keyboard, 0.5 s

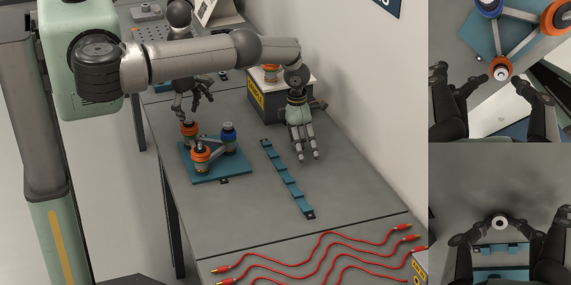R 192 1048 1537, 1 100 0, 27 0 -96, 27, tips 0 -23 145, 23 100 132, 0 21 146, -23 100 132. L -132 932 1559, 1 100 0, -55 0 -84, 40, tips 0 30 145, 23 -91 138, 0 -28 146, -23 -90 139. Base. Camera 1067, -3 56 83, 100 6 0

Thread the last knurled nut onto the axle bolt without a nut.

R> a5 r45 s2 q7 x17 thumb 0 10 -4 index 0 -12 9 middle 0 -15 -6 ring 0 -11 9 L> d18 r35 w56 z3 thumb 0 -1 0 index 0 -7 -4 ring 0 -8 -7
